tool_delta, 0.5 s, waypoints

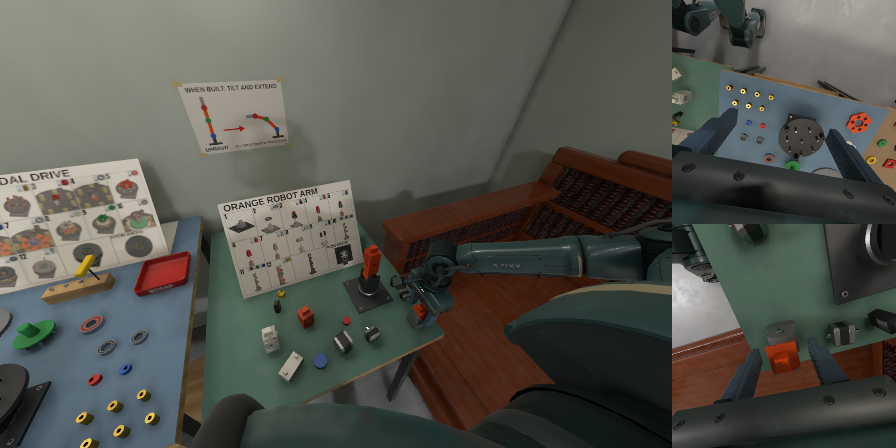R 231 565 334, 0 100 0, -31 0 95, 57. L -456 243 -6, 0 100 0, -93 0 -38, 110. Base. Head -22 38. Camera 622, 0 62 79, 100 0 0

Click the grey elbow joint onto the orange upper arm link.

R500499541500501500460 L500500500 B500500500 E500500
